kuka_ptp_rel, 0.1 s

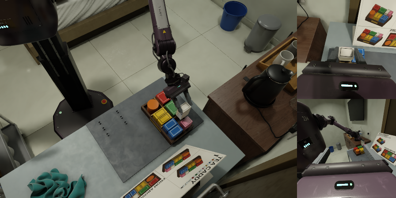R joints 37 97 -55 136 -3 52 -104, 319 -97 477, -8 99 -7, 99 8 -11, 110. L joints 39 93 -80 97 -4 -19 -75, 492 574 195, 69 25 -68, 34 -94 0, 50. Torso joints 897. Base. Camera 845 272 1015, -46 16 -87, 29 96 2

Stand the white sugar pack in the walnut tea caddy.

R: PTP_REL {A1 0.00, A2 -0.05, A3 0.02, A4 -0.03, A5 -0.04, A6 -0.01, A7 0.00}
L: GRIP(46.1)
